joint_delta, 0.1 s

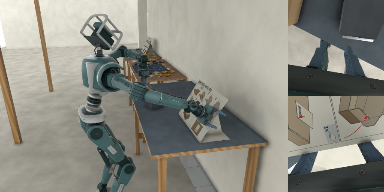R joints 94 83 -116 80 61 -11 -52, 559 -605 962, 84 -16 -51, 50 -11 86, 80. L joints 101 37 -98 117 -83 86 83, 382 111 999, 0 1 -100, 7 -100 -1, 36. Torso joints 408. Base. Camera -276 -1580 1567, 34 88 -34, 93 -37 -2

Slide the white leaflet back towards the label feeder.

R450494561554317452684500 B500500500
